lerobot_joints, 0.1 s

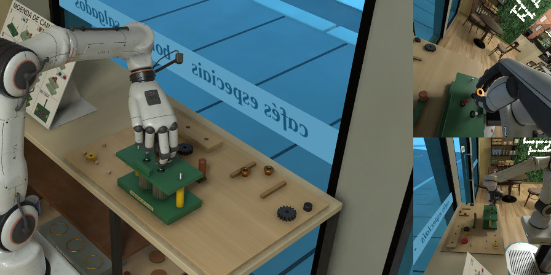R joints -13 4 105 -67 113 91, 490 -23 185, 0 0 -100, -34 -94 0, 20, tips 22 44 176, 33 86 178, 9 86 178, -14 61 80, -31 59 73. Torso joints 506. Base. Camera -379 -1063 1176, 58 58 -57, 73 -68 5
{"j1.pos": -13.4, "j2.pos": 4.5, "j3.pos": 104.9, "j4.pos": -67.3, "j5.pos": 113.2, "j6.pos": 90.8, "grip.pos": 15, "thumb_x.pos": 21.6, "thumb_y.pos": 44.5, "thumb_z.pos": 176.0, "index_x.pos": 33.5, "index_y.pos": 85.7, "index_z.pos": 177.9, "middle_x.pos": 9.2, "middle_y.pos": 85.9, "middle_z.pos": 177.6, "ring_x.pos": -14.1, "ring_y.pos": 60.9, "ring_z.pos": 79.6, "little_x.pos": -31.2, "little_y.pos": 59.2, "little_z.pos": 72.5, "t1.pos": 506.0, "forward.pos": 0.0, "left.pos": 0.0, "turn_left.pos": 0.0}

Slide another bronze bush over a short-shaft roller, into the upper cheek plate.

{"j1.pos": -13.7, "j2.pos": 4.8, "j3.pos": 104.7, "j4.pos": -67.9, "j5.pos": 113.7, "j6.pos": 90.8, "grip.pos": 4, "thumb_x.pos": 23.1, "thumb_y.pos": 62.1, "thumb_z.pos": 170.7, "index_x.pos": 31.8, "index_y.pos": 77.4, "index_z.pos": 175.7, "middle_x.pos": 8.7, "middle_y.pos": 78.6, "middle_z.pos": 174.1, "ring_x.pos": -14.3, "ring_y.pos": 61.2, "ring_z.pos": 79.2, "little_x.pos": -30.6, "little_y.pos": 59.2, "little_z.pos": 72.6, "t1.pos": 506.0, "forward.pos": 0.0, "left.pos": -0.1, "turn_left.pos": 0.0}
